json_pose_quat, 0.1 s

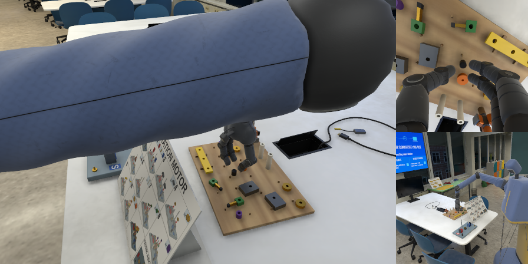R 769 -472 71, 2 4 -100, 35 94 4, 25, tips 0 -25 177, 15 23 178, -15 23 178. Base. Camera 123 -710 650, 71 43 -56, 51 -86 -1
{"arm": {"position": [0.769, -0.472, 0.071], "rotation": [0.006, 0.177, 0.984, 0.020], "gripper": 0.025, "thumb": [0.000, -0.025, 0.177], "index": [0.015, 0.023, 0.178], "middle": [-0.015, 0.023, 0.178]}, "base": [0.000, 0.000, 0.000]}

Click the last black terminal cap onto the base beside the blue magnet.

{"arm": {"position": [0.769, -0.471, 0.065], "gripper": 0.026, "index": [0.015, 0.024, 0.177]}}
